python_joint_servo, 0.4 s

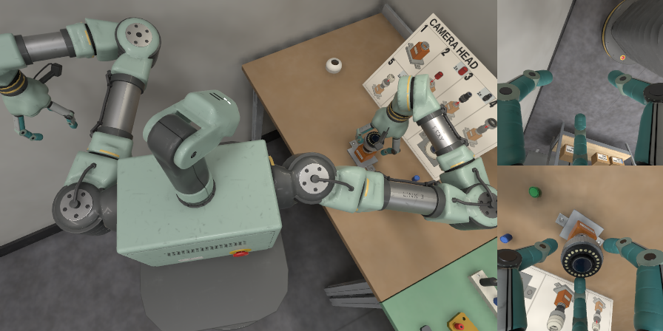R joints 114 113 -105 130 -138 127 135, 210 -510 939, 1 0 -100, 95 32 0, 68, tips 0 -41 146, 37 21 146, -37 21 147. L joints 98 -23 68 129 20 132 96, 322 359 1079, 1 0 -100, -27 -96 -1, 81, tips 0 49 146, 42 -24 146, -42 -24 146. Torso joints 353. Base. Camera -168 -63 1781, 39 -6 -92, -15 -99 0
right.servo_j([1.997, 1.970, -1.837, 2.276, -2.402, 2.209, 2.351])
right.gripper.move(0.068)
right.move_thumb(0.000, -0.041, 0.146)
right.move_index(0.037, 0.021, 0.146)
right.move_middle(-0.037, 0.021, 0.147)
left.servo_j([1.705, -0.397, 1.186, 2.248, 0.358, 2.301, 1.673])
left.gripper.move(0.081)
left.move_thumb(0.000, 0.049, 0.146)
left.move_index(0.042, -0.024, 0.146)
left.move_middle(-0.042, -0.024, 0.146)
torso.move(0.353)
base.move(0.000, 0.000, 0.000)

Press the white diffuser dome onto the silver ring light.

right.servo_j([1.944, 1.892, -1.677, 2.224, -2.369, 2.324, 2.274])
right.gripper.move(0.079)
right.move_thumb(0.000, -0.047, 0.146)
right.move_index(0.041, 0.024, 0.146)
right.move_middle(-0.042, 0.024, 0.146)
left.servo_j([1.704, -0.397, 1.187, 2.246, 0.358, 2.302, 1.674])
left.gripper.move(0.082)
